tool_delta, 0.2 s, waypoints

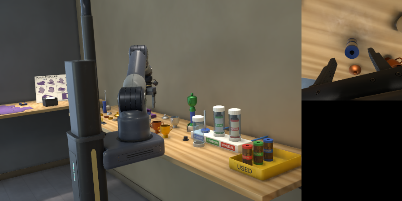R -39 368 2019, 0 100 0, 88 1 -47, 75. Base. Camera 503, -1 16 99, 100 5 0

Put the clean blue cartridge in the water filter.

R496500515 B500500500
